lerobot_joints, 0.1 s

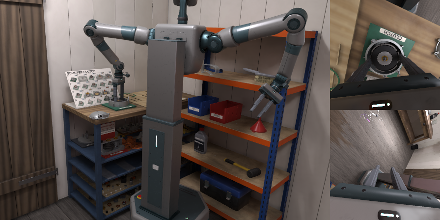R joints 11 112 -77 124 -71 62 -34, 16 -530 1044, -64 30 -71, -31 74 60, 42. L joints 71 121 -132 130 -129 41 -50, 73 563 926, 0 0 -100, -95 -30 0, 104. Torso joints 892. Base. Camera -1505 -943 1470, 80 54 -28, 57 -82 4
{"right_j1.pos": 10.5, "right_j2.pos": 112.0, "right_j3.pos": -76.7, "right_j4.pos": 124.0, "right_j5.pos": -71.4, "right_j6.pos": 61.7, "right_j7.pos": -34.3, "right_grip.pos": 33, "left_j1.pos": 70.9, "left_j2.pos": 121.1, "left_j3.pos": -132.2, "left_j4.pos": 129.7, "left_j5.pos": -128.6, "left_j6.pos": 40.8, "left_j7.pos": -49.8, "left_grip.pos": 81, "t1.pos": 892.0, "forward.pos": 0.0, "left.pos": 0.0, "turn_left.pos": 0.0}

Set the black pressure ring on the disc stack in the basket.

{"right_j1.pos": 10.6, "right_j2.pos": 112.0, "right_j3.pos": -76.7, "right_j4.pos": 123.9, "right_j5.pos": -71.3, "right_j6.pos": 61.8, "right_j7.pos": -34.3, "right_grip.pos": 33, "left_j1.pos": 70.1, "left_j2.pos": 121.5, "left_j3.pos": -131.0, "left_j4.pos": 130.2, "left_j5.pos": -127.9, "left_j6.pos": 41.1, "left_j7.pos": -50.2, "left_grip.pos": 81, "t1.pos": 892.1, "forward.pos": 0.0, "left.pos": 0.0, "turn_left.pos": 0.0}
